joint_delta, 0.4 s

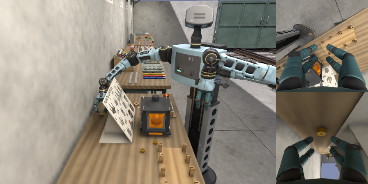R joints 68 65 -102 65 -28 42 -2, 552 -375 40, 42 56 -71, -80 60 0, 42, tips 18 -29 131, 19 29 131, -19 29 131, -19 -30 131. L joints 104 85 -83 135 106 -104 -106, 325 292 296, 0 0 -100, 93 37 0, 22, tips 19 19 131, 19 -19 131, -19 -19 131, -19 19 131. Torso joints 736. Base. Camera 998 726 676, -53 -75 -39, -82 58 0

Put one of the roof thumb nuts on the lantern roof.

R468471513454524506467485t500509498i500488498m500488498r500512498 L500500500500500500500501t500500500i500500500m500500500r500501500 B500500500
